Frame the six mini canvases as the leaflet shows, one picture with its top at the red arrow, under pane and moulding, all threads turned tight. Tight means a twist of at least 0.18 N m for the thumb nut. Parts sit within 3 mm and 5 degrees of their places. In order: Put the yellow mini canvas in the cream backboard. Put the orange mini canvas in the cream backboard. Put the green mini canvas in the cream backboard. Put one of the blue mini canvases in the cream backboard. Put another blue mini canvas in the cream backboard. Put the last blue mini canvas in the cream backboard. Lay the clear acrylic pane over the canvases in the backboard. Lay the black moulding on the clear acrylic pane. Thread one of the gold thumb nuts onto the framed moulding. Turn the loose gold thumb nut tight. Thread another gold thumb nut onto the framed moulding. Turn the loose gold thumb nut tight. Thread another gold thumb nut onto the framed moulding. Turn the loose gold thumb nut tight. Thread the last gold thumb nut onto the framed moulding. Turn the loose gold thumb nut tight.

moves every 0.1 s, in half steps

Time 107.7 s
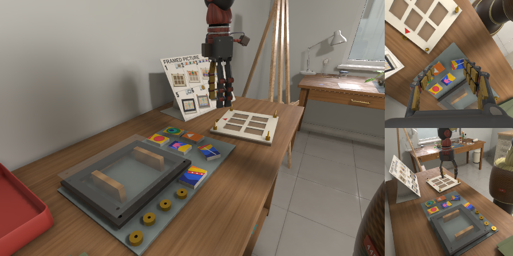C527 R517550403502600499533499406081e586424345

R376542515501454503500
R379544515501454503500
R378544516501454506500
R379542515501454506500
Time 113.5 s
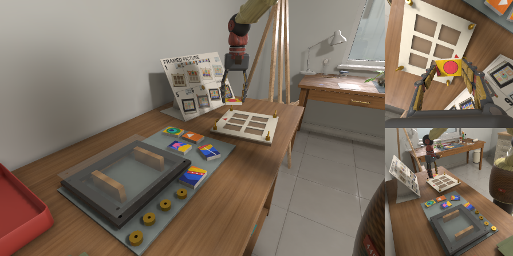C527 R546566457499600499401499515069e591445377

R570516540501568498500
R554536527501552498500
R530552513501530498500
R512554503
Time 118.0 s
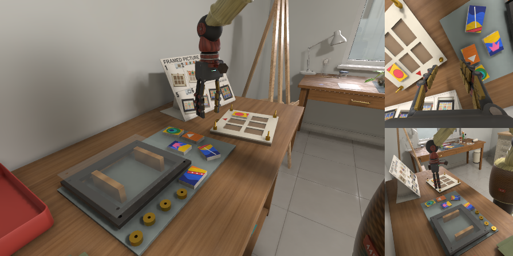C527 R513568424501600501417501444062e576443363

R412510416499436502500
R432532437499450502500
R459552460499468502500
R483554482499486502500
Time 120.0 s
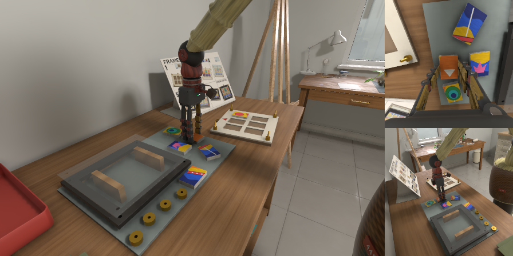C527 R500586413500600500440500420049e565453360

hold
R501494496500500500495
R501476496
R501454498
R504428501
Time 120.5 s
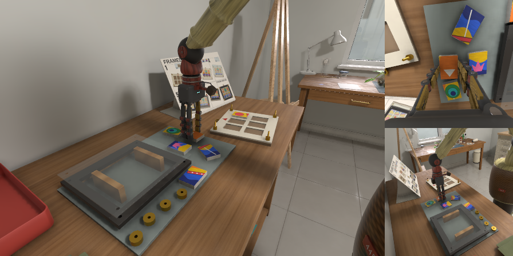C527 R500582413500600500440500420049e566451359

R512416503
R536420515500496500500
R565436529500492500500
R597464546500488500500
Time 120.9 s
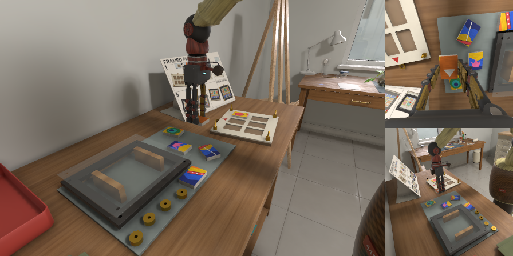C527 R507568416500600500442500418049e573442357

R616482557500486500500
R626496561498486499500
R622500558501486498500
R603518548501488498500
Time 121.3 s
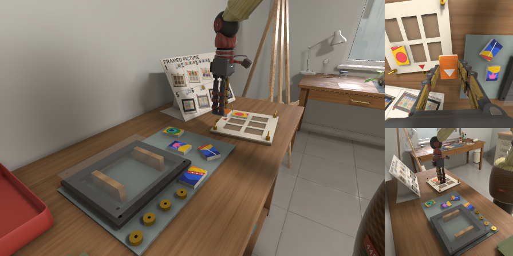C527 R531566429499600499451499413049e586437362

R576536534501490498500
R542556516
R515558506
R501542498
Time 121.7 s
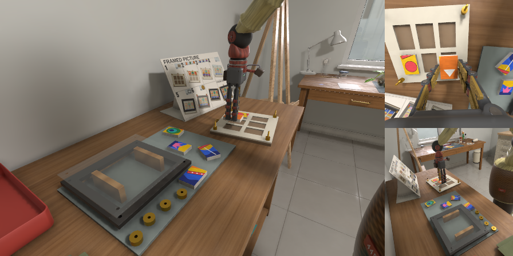C527 R541576434500600499455499411049e588441368

R501524496
R501512496
R503510495
R501506498
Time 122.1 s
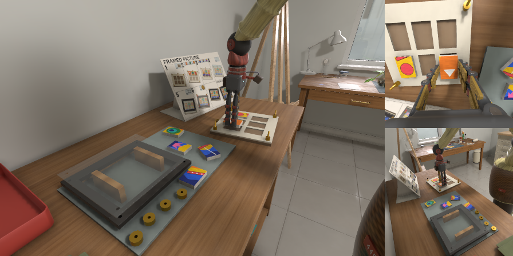C527 R541581434500600500455500411049e587443369

hold
hold
hold
hold
hold
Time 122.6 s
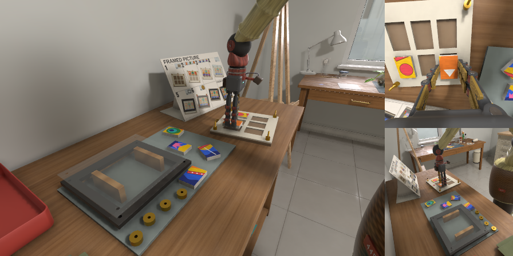C527 R541581434500600500455500411049e587444369

R502502497
R501510496500498500500
R502512494
R502510497
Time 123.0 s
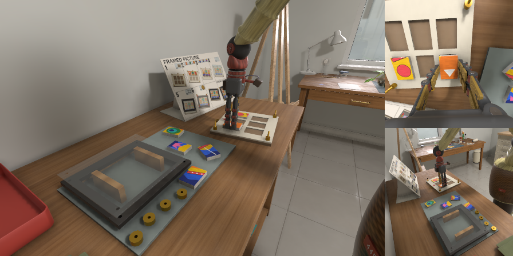C527 R541584433500600500455500410049e586445370

R501506498
R501506498
R501502498
R501500498
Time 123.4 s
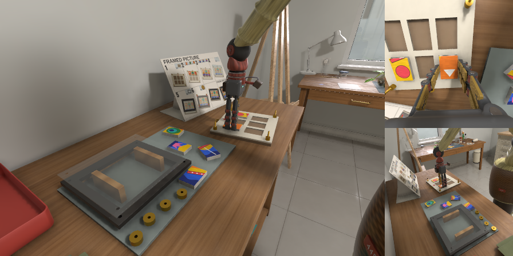C527 R541585433500600500455500411049e586446370

hold
hold
R501500498500500500510
R501500498500500500504
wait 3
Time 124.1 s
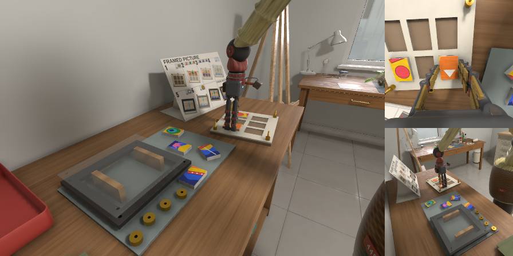C527 R541585433500600500455500411053e586446370

hold
R501486496
R501468496
R497444498502498501500
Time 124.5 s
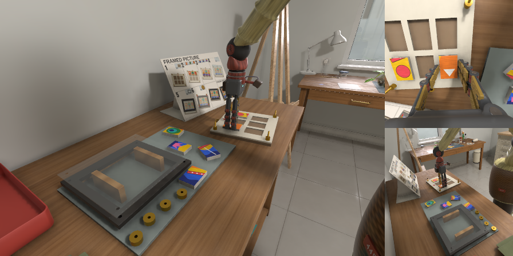C527 R541583433500600500455500411053e586444369

R492424497500492500500
R473424494500478500529
R443440491500456500500
R415466486500436500500
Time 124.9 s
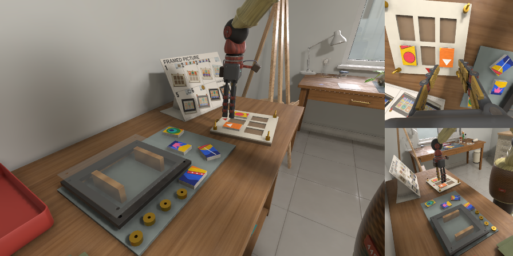C527 R535570432500600501470500405053e586439365

R399486485498424499500
R396496483498420499500
R396496483500418500500
R394494482501416503500
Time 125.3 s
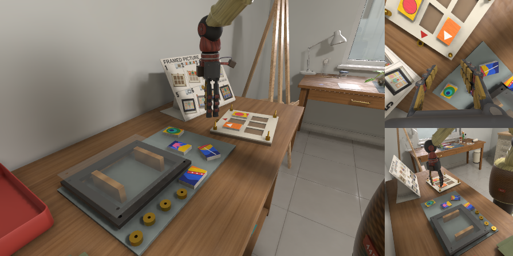C527 R514568430501600500525499403070e575445364

R394494482501416503500
R394498482501418503500
R396500483499418502500
R406514485499428502500
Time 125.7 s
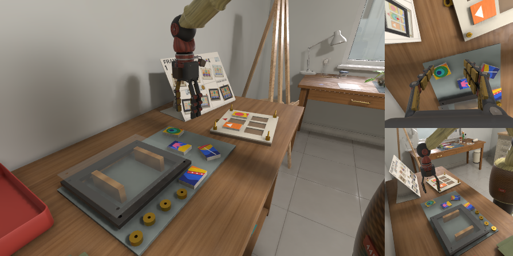C527 R492568426501600500575499434082e563455364

R427538487501444503500
R456556490501464503500
R482552495501482503500
R497536498
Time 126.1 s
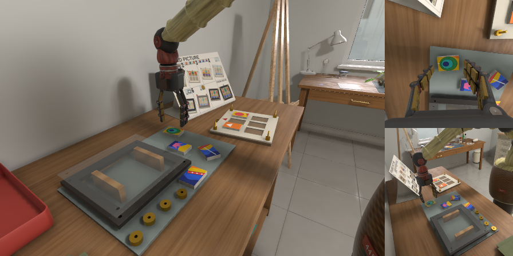C527 R480578425501600500591499458082e556467365

hold
hold
hold
hold
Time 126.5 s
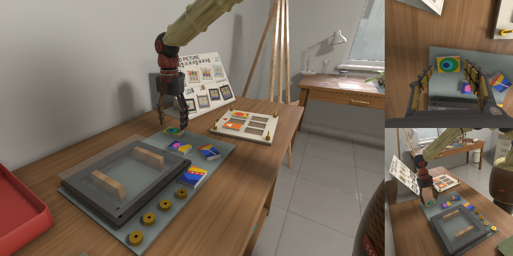C527 R480580425500600500591500458082e556468365

R501510498
R501520498502498501500
R502526497
R501522498500498500483
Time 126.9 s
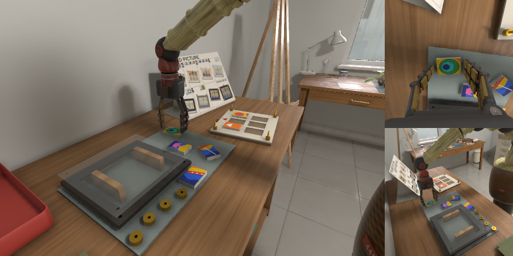C527 R480584425500600500591500459082e555469365

R502512497
hold
hold
hold
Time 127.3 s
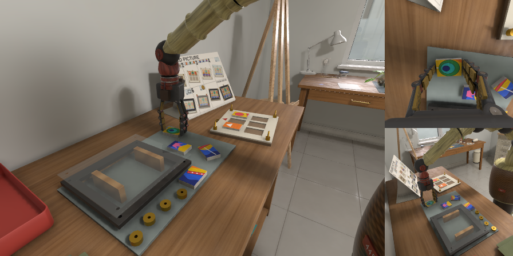C527 R480586425500600500591500459073e555471366

hold
R501498498
hold
R501494498500500500495
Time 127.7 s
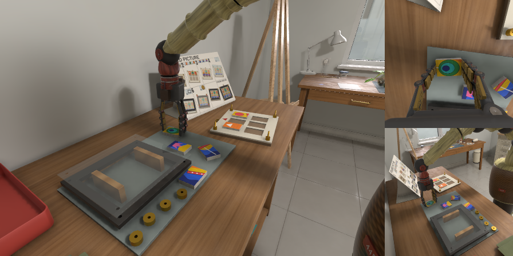C527 R480586425500600500591500459069e555471366

R501480498
R501458498
R502432497502502501500
R507418497500506500500
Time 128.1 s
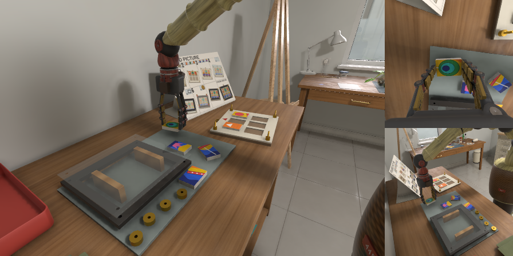C527 R480577425500600500591501459069e556467365

R519418503500524500500
R534430511500542500500
R549456514500562500500
R556478516498574499500
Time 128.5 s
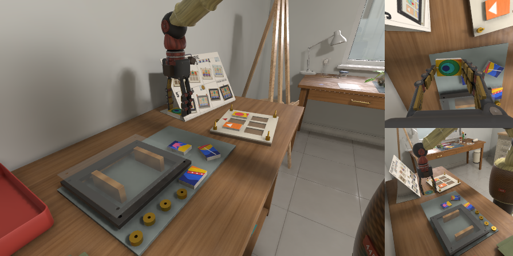C527 R488566427499600500572501431069e561457364

R561492517498580499500
R561496520501580498500
R561496517501580498500
R561496517501580498500
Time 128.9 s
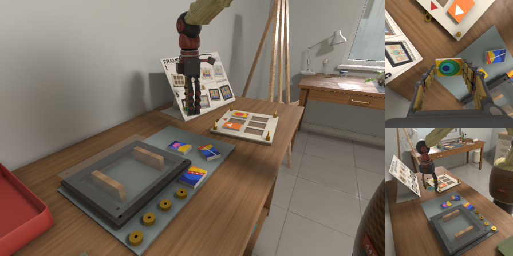C527 R500566432500600500523500403069e568452365

R561494517500580500500
R563496518500580500500
R563494518500580500500
R561496517499580497500
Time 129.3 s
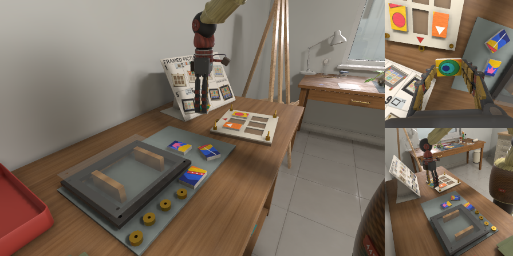C527 R512566436499600500467500406069e574448367

R561496517499580497500
R561498517501580498500
R560494519500580500500
R561494517500580500500
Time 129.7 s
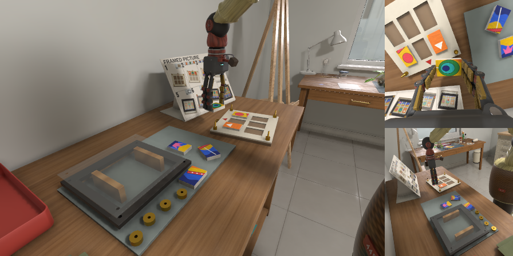C527 R524566440500600500421500438069e581445368

R563496518500580500500
R563496518501580498500
R561496517501580498500
R560494519501580498500
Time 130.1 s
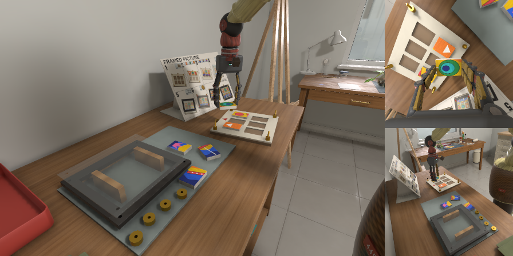C527 R536566444500600500400500491069e587442370

R561496517501582498500
R559504516500578500500
R547526513500562500500
R533550508500542500500
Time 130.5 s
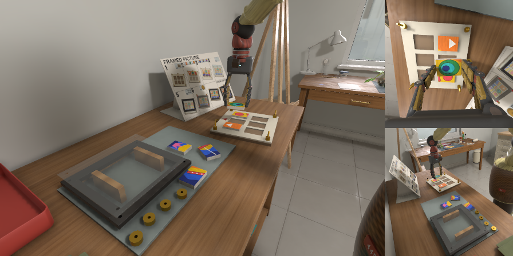C527 R547569448500600500408500539069e592442372

R518560502501522498500
R506552499
R499532497
R501520496
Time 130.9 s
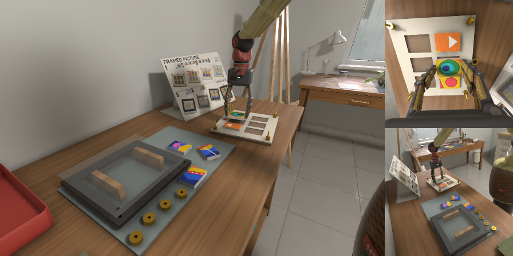C527 R548579448501600500411500545069e591447376

R502512497
R504510498
hold
R501498498
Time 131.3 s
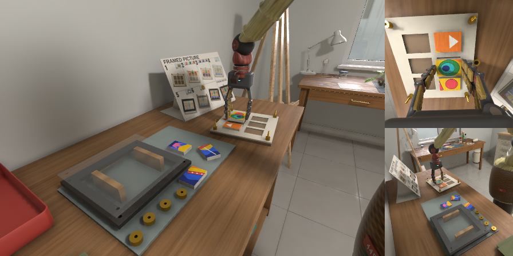C527 R548582448500600500410500545069e590449377

hold
hold
hold
R501502498
R501508498
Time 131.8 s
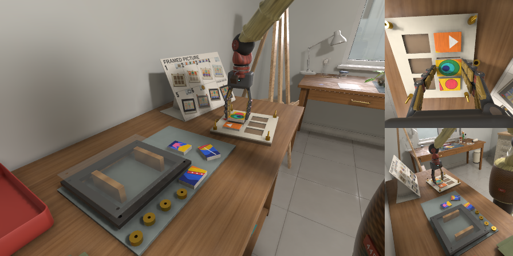C527 R548582448500600500410500545069e590449377

R499510497
R499508497
R501506498
R502508497
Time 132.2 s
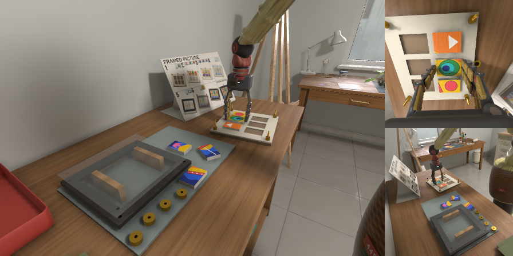C527 R548584448500600500410500545069e590450377

hold
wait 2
R501498498500500500510
R501498498500500500504
hold
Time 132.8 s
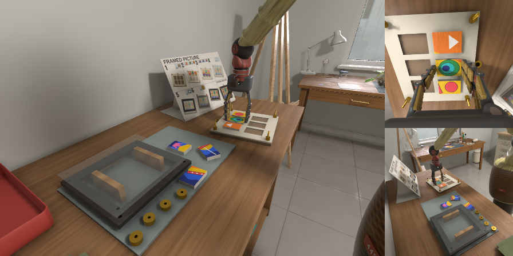C527 R548585448500600500410500545069e590451378

hold
hold
R502496497
R502492497
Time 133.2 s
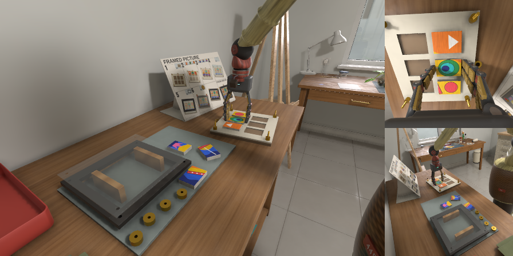C527 R548586448500600500410500545073e590451378

R502478497
R502458497
R497436493500498500500
R492424483500494500489
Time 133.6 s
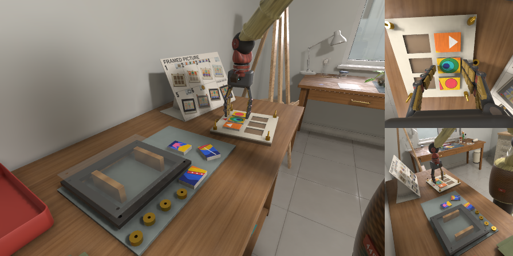C527 R548579448500600500410500544073e591447375

R479430459500484500500
R464446432500474500500
R447470406500464500500
R437488393498456499500
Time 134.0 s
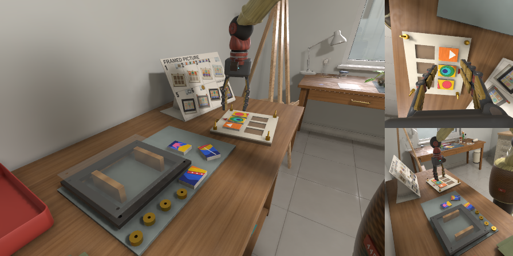C527 R541568436500600501404499529062e590438365

R435498386498452499500
R436496387497452501500
R439496384497454501500
R438496385499454502500
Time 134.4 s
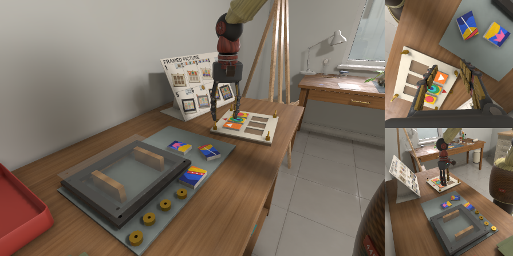C527 R527568413500600500400500496062e584433354

R435498386499454502500
R439504391499456502500
R451526411497464501500
R468546437497474501500
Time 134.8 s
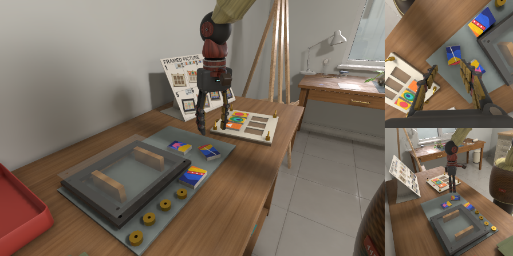C527 R515570392500600501406500466062e578432344

R484554467
R493544488499496502500
R501526498
hold
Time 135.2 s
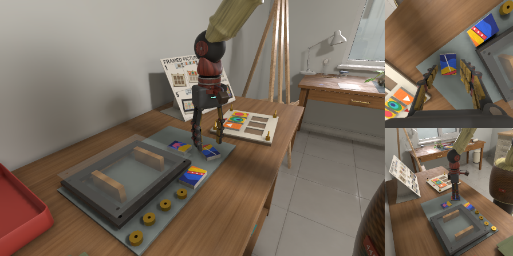C527 R513580388501600500408500460062e573437345

hold
hold
R504508498
R503520499500498500500
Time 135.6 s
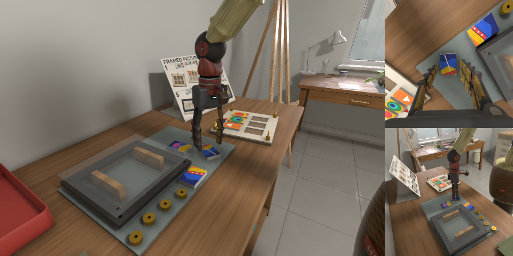C527 R513580388500600500408500461062e573437345

R503530499
R503526499502498501483
R504516498
hold
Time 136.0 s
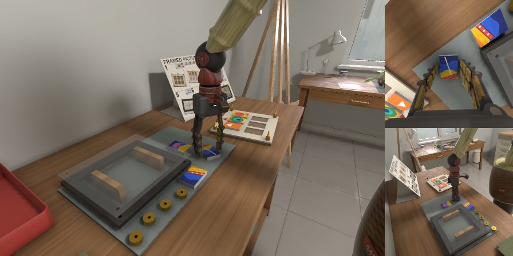C527 R513586388500600500409500459062e571440347

hold
hold
R501496498
hold
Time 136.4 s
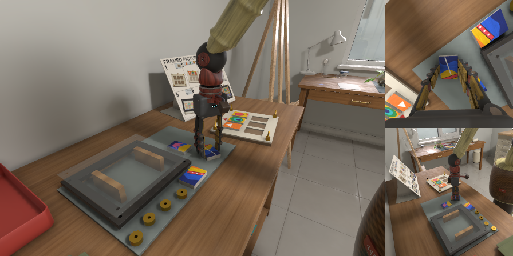C527 R513586388500600500409500459049e571440347

hold
R501494498
R501478498500500500495
R501460498
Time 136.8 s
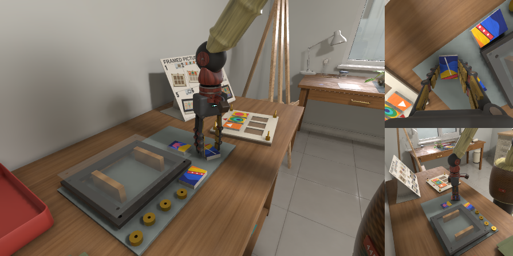C527 R513585388500600500409500459049e572439346

R503436499
R508424503
R519420515500494500500
R535432531498486499500
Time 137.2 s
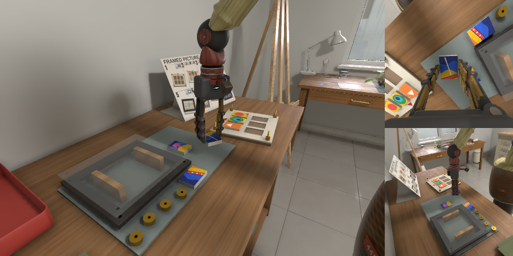C527 R514571389499600501409500458049e578432343

R562456554498478499500
R582478575500472500500
R594492585500468500500
R595494588501466498500
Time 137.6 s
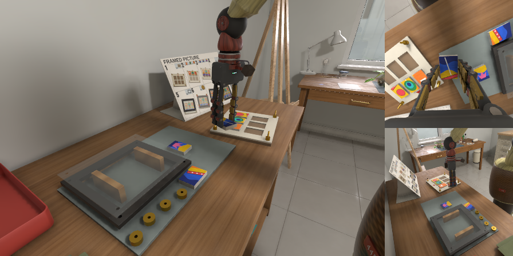C527 R529566403499600499419499442049e587429348

R596496587501466498500
R594496586501466498500
R594496586503464499500
R594496586503464499500
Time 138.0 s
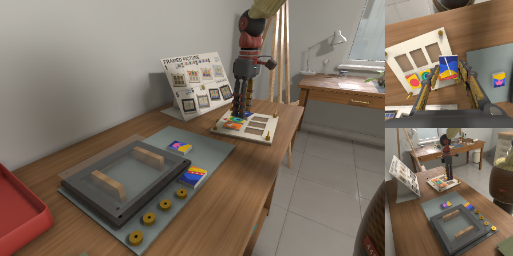C527 R548565421499600499435499424049e596429356

R595500584503466499500
R589506579501470498500
R565528558502478497500
R539550531502486497500
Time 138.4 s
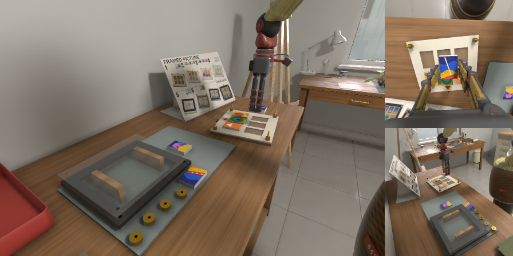C527 R566568437499600499452499412049e602433365

R515558510
R504548501503498499500
R501532496
R502520497
